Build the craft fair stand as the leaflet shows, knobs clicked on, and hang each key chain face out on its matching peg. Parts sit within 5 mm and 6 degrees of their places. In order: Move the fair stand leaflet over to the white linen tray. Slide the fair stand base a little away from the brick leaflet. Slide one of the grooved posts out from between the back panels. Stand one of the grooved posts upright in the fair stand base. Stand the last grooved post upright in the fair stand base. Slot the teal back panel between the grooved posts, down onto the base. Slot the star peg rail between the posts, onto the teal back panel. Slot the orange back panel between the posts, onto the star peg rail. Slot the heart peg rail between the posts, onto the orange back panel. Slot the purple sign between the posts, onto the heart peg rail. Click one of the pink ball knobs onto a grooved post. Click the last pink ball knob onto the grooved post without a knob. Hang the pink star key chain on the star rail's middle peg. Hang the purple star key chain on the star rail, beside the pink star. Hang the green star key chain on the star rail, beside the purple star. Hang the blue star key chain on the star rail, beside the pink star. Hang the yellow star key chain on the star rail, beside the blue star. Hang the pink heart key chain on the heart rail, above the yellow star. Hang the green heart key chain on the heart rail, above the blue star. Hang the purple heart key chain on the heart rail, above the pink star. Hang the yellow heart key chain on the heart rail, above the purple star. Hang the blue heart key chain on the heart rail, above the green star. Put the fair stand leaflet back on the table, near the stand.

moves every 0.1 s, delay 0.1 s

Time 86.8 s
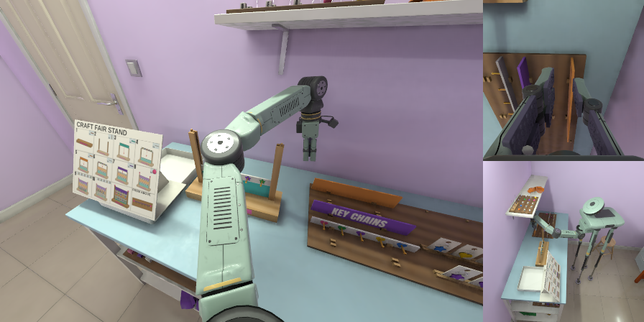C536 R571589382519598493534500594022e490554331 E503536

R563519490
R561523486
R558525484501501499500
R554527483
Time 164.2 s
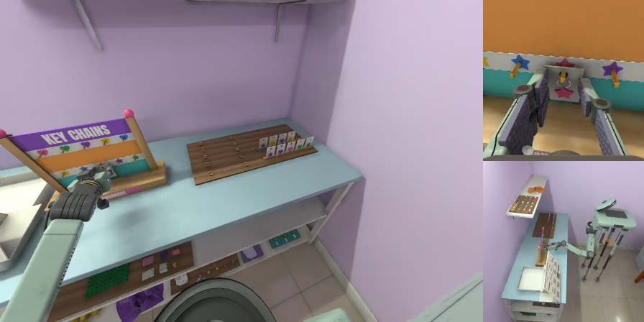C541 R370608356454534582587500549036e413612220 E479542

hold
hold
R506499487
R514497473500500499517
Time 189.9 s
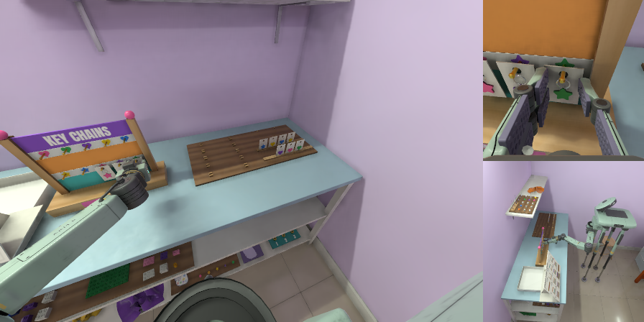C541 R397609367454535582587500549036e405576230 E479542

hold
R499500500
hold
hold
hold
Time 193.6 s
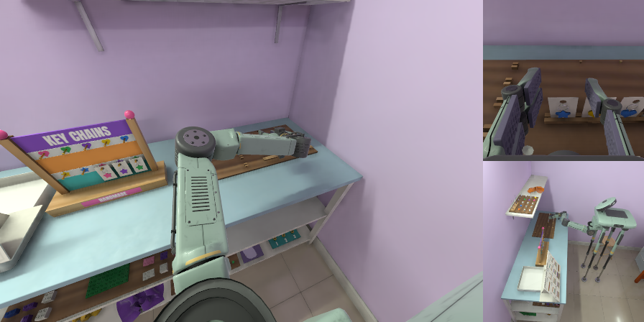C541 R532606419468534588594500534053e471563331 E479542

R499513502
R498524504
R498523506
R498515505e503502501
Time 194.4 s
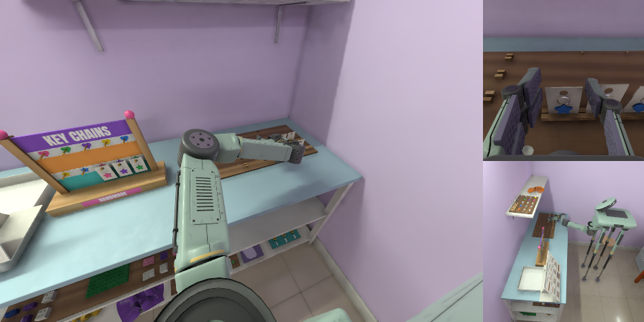C541 R531616422469534589594500533052e472565332 E479542

hold
R500500500500500500490
hold
hold
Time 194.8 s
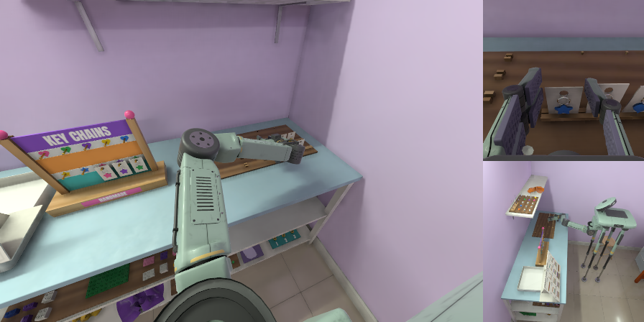C541 R531616422469534589594500533046e472565332 E479542

hold
hold
R500500500500500500496
hold
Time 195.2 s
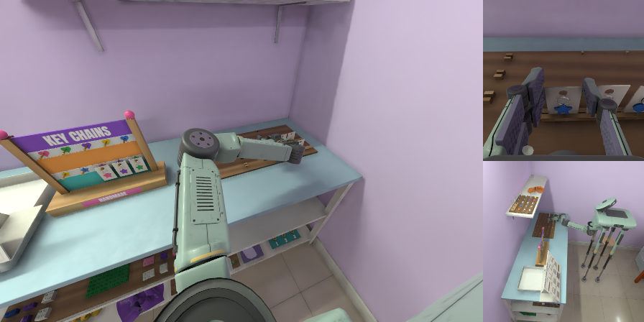C541 R531616422469534589594500533045e472565332 E479542

hold
R500493500
R500485500
R500474500
R500465500
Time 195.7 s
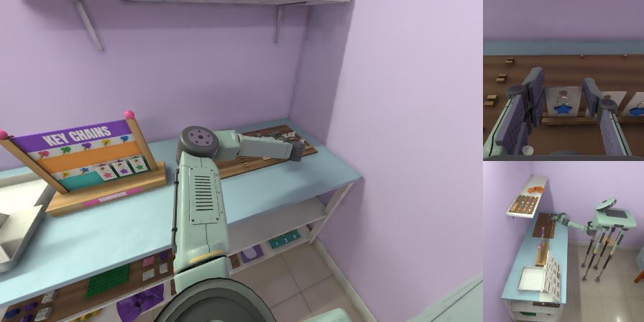C541 R531612422469534589594500533045e472563331 E479542

R497457499499500501500
R492456497498500501500
R478467492496500501500
R463481486494500503500e467483482
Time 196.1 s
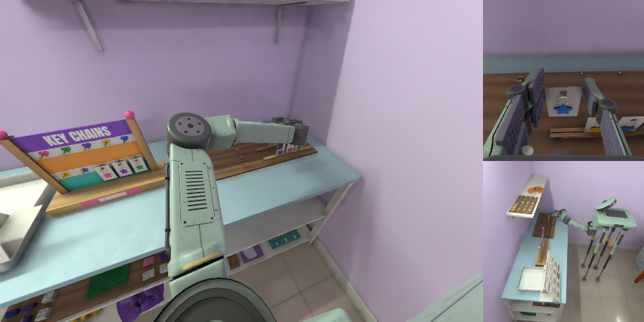C541 R528594421469536588594501533045e470553328 E479542

R451492481492500504500e454497479
R445497478491500504500e449501475
R442499475491500503500e449501470
R441498473492500503500e449506466
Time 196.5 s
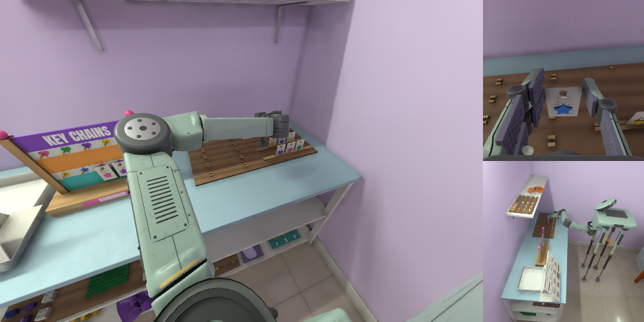C541 R507590412468544584594510531045e451549319 E479542

R441498472493500503500e453504462
R442499472493500503500e458497458
R443498471494500503500
R442499469495500502500e467487447
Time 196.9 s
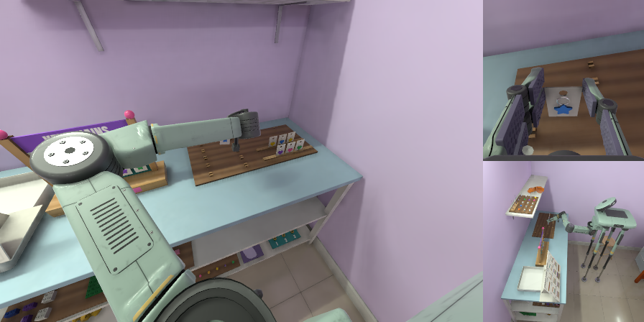C541 R481589400466552579594517529045e431549302 E479542

R445500469496500501500
R445499468496499501500
R444499467497499501500
R444500467
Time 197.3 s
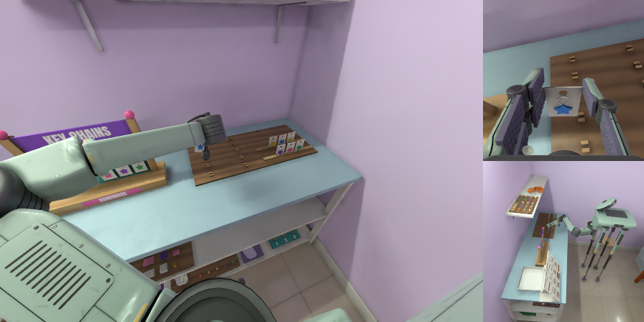C541 R457588386465555576594521528045e417546278 E479542

R446501468e483509439
R446502468e488512440
R446502467e492514439
R447503467501499500500
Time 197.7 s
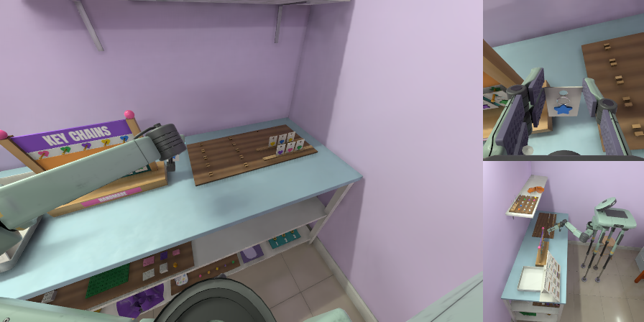C541 R433589372465556575594521528045e409548250 E479542

R445504467503499499500
R445505467504499498500
R446506468504499498500
R446507468505499498500
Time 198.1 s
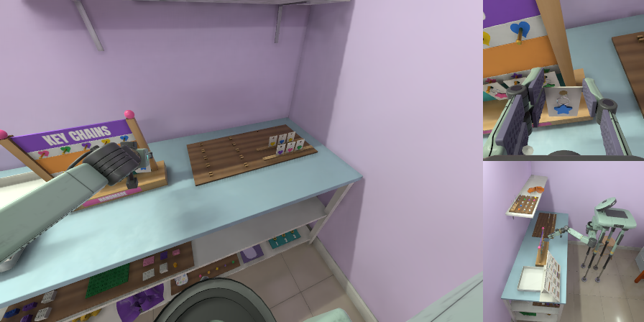C541 R406591356465553578594518530045e410558219 E479542

R445509468506498498500
R446510469508498497500
R447512472509498496500
R447513473509498496500
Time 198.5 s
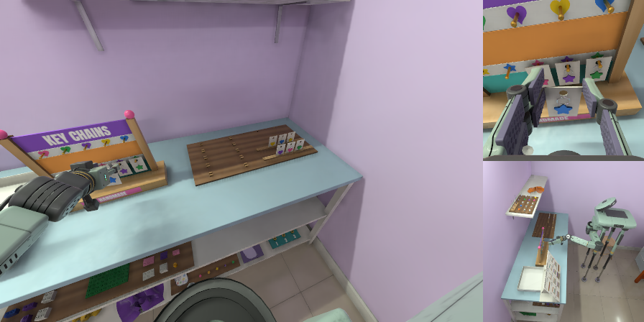C541 R385594344465546582594511533045e414565205 E479542

R450514478509499497500
R456514487508499497500e503494496
R465512505506498497500e494479516
R476508522e487480530
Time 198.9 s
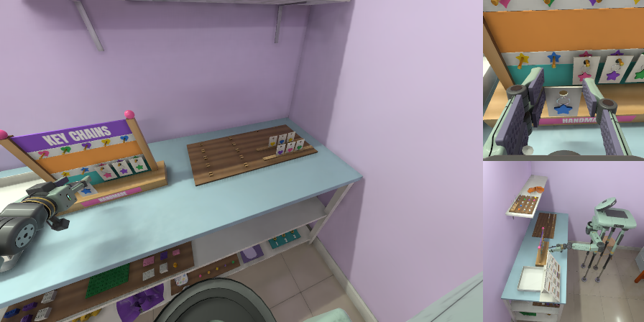C541 R364601336466537587593501536045e417568199 E479542

R484505526e486494530
R490503523500500500500e489503522
R496501513e494505511
Re498504503
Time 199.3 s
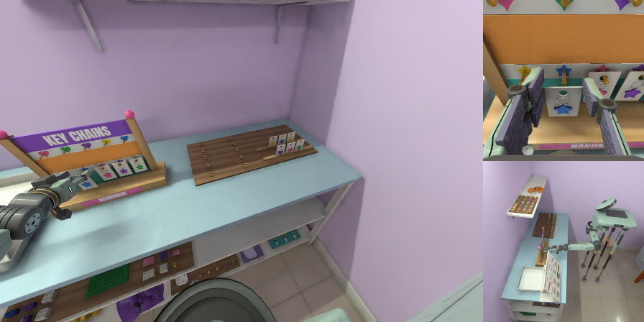C541 R358603346466536587593500536045e413563210 E479542

R500500501
hold
R500500502
R499501505
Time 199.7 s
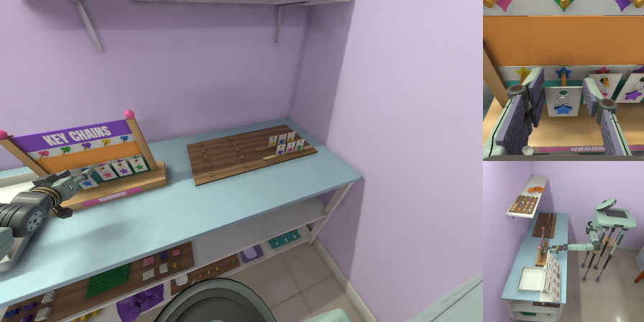C541 R357603347466536587593500536045e412564211 E479542

R497501509
R496502509
R497503507500500500510
R499502503500500500507
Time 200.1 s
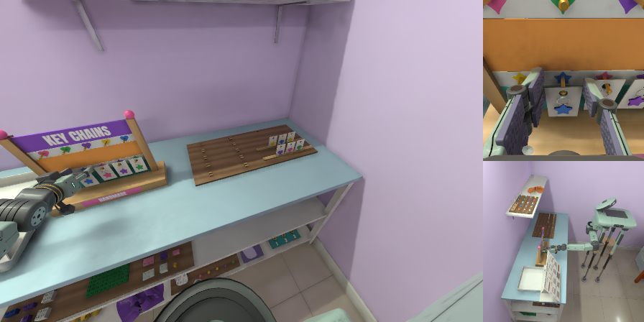C541 R356603350466536587593500536045e411564214 E479542

hold
hold
R500501500
R503506498500498500500
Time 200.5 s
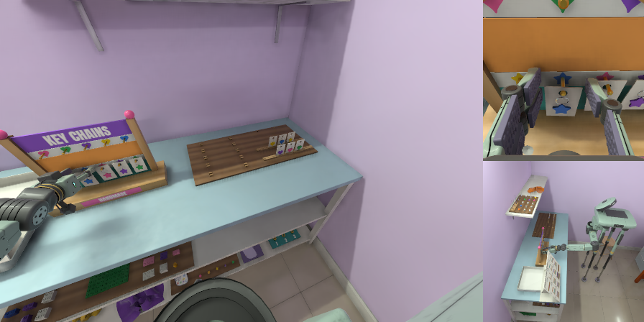C541 R356604350466536587593500536053e410565215 E479542

R503508496501495500500
R502508494501493500500
R502507495501493501500
R502507495501493501500
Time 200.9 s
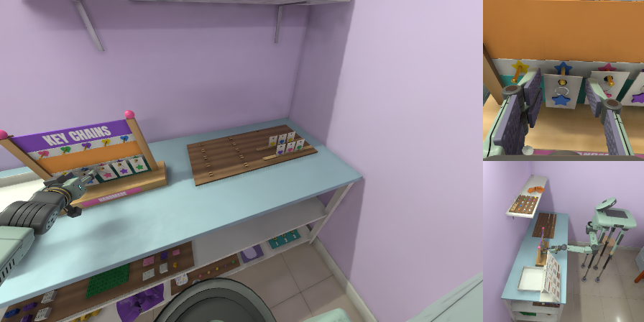C541 R357607349460535584590500543053e410579211 E479542

R502507495501494500500
hold
hold
hold
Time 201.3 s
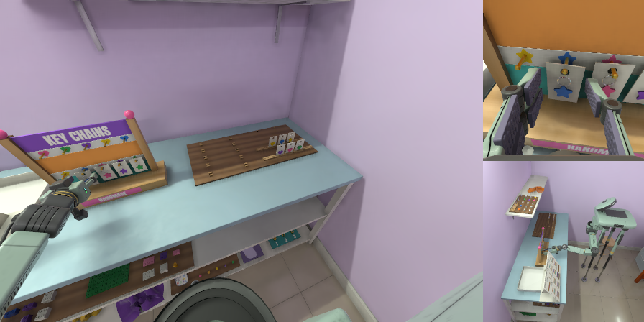C541 R358609347454534582587500549053e411591210 E479542

R500501500500500500483
hold
hold
hold
hold
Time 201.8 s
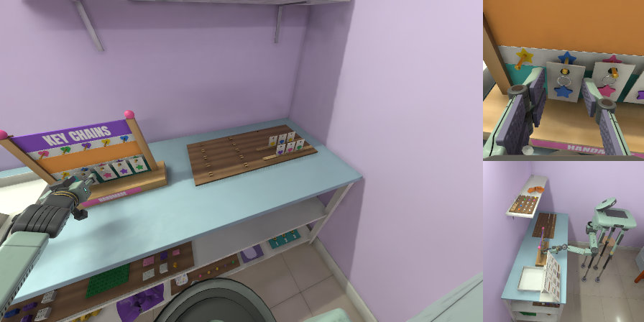C541 R358609347454534582587500549036e411591210 E479542

hold
R500500501
R499500504
R498500506
R497500507
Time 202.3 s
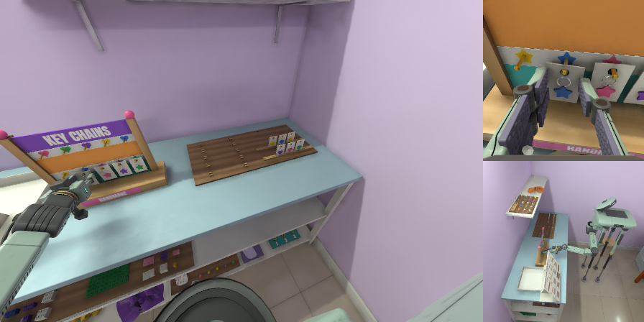C541 R358609348454534582587500549036e411591211 E479542

R497500506
R498500504
hold
hold
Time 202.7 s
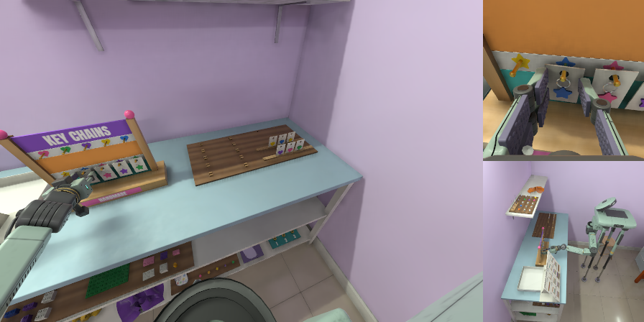C541 R357609350454534582587500549036e410591213 E479542

hold
hold
R501499498
R506498486
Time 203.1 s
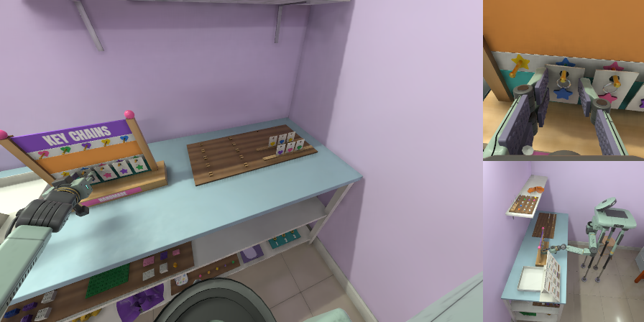C541 R357609350454534582587500549036e410591213 E479542

R513497474500500500517
R523495469
R534495473
R546495492500501500500
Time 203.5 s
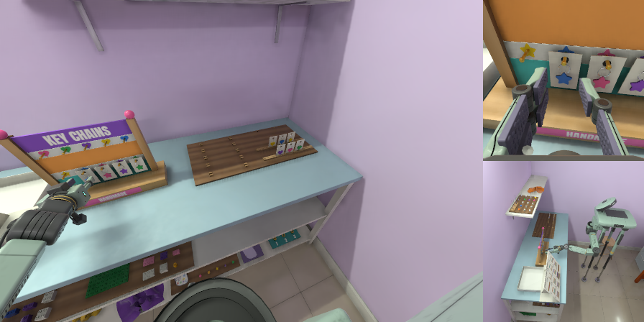C541 R363608341454534582587500549041e415591204 E479542

R554496512500502500500
R558497523499502500500
R559497528
R558497528500501500500
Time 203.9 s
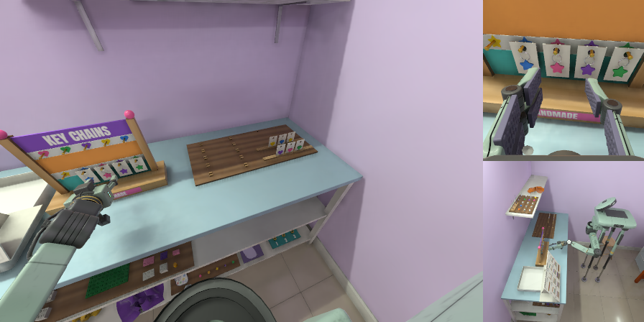C541 R385606343455534583588500548053e416598203 E479542

R559497529500502500500
R558497528500502500500e487512545
R558497528e488512552
R558497528500501500500
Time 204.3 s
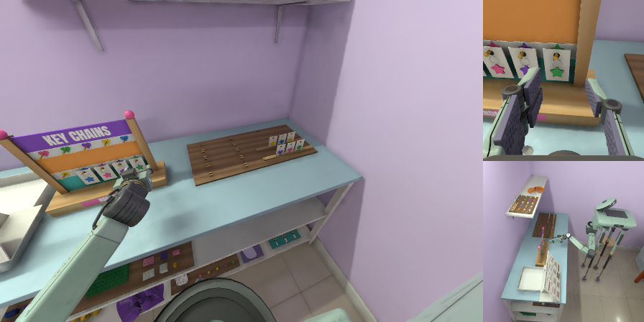C541 R414604356457535583589500546053e409605226 E479542

R557497528500502500500
R558497528
R559497528500502500500
R558497528e503478571
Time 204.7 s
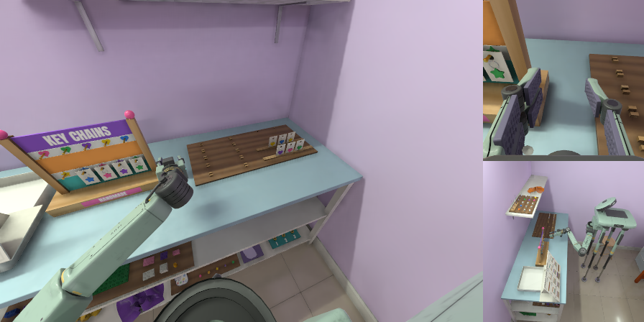C541 R436603367459535584590500544053e407604247 E479542

R558497528500501500500e508470572
R559496528500501500500e516473572
R559497528500502500500e523464569
R559497528500502500500e528446565
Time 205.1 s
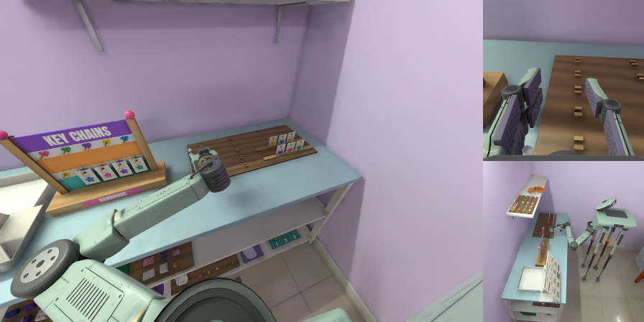C541 R461602379460535585591500542053e411595278 E479542

R559496527500502500500e536437560
R559496527500502500500e545436554
R558497527e551445547
R557496527499502499500e553469541
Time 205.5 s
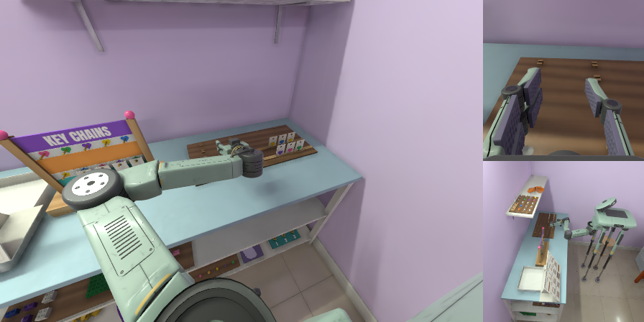C541 R490600393462534586592500540053e433564310 E479542

R559496528e556477537
R557498527500502500500e553487531
R559496527500503500500e552498528
R557498526e549507524
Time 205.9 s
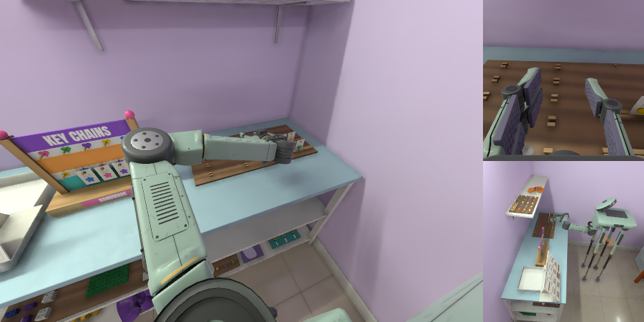C541 R513599404463534587592500539053e452558322 E479542

R557498527e552509521
R559498528500502500500e556509518
R559499528500503500500e557510514
R558501528e556512509
